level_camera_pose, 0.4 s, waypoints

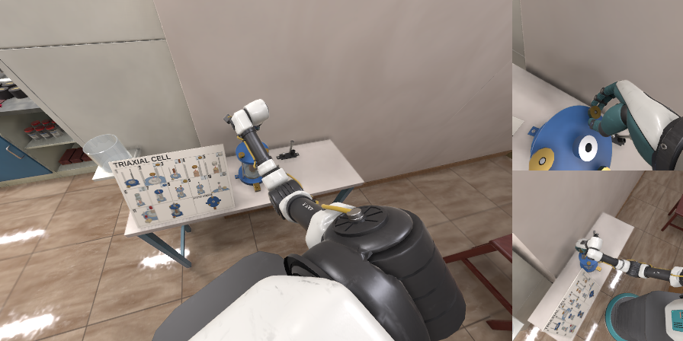R -31 520 629, 0 100 -1, -19 1 98, 23, tips 15 27 124, 25 65 125, 6 65 126, -10 42 56, -22 42 51. Base. Head -35 50. Camera 714, 0 77 64, 100 0 0
R492630407500600499481501598023t500500500i500500500m500500500r500500500l500500500 B500500500 E500500

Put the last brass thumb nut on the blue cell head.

R492630407500600499562501579034t500494500i499505500m500507500r500499502l501498502
